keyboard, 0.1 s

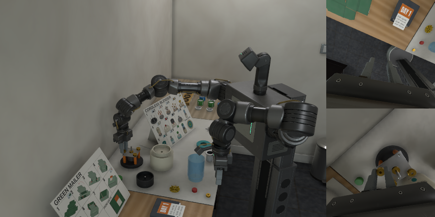R -226 988 1581, 0 100 -1, 62 0 79, 20. L 214 766 1022, 0 100 0, 9 0 100, 35. Base. Camera 1092, 0 42 91, 100 0 0

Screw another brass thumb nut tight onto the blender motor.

R> f3 w1 x20
